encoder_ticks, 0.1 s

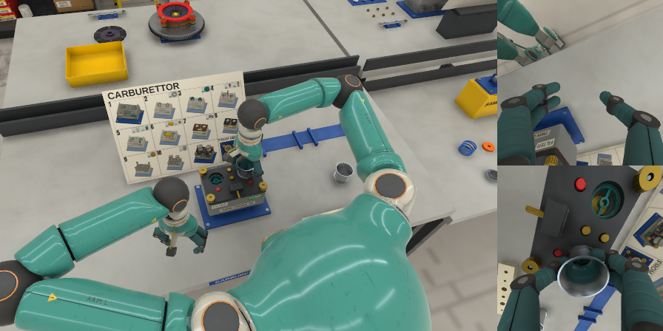R joints 105 57 -62 120 -84 97 -98, 412 -95 130, 4 0 -100, 100 9 4, 31, tips 0 -23 144, 12 23 145, -12 26 146. L joints 117 77 -81 141 -77 81 134, 325 169 112, -1 1 -100, 69 72 0, 59, tips 0 38 145, 12 -37 146, -12 -38 146. Torso joints 414. Base. Camera -35 287 932, 45 -40 -80, -60 -80 6
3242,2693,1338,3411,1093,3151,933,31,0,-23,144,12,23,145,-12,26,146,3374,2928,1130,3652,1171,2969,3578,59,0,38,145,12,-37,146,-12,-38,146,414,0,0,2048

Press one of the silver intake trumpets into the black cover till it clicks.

3247,2691,1341,3400,1109,3161,933,17,0,-4,136,12,9,141,-12,10,141,3377,2929,1132,3654,1174,2971,3580,59,0,39,145,12,-38,147,-12,-38,146,413,0,0,2048
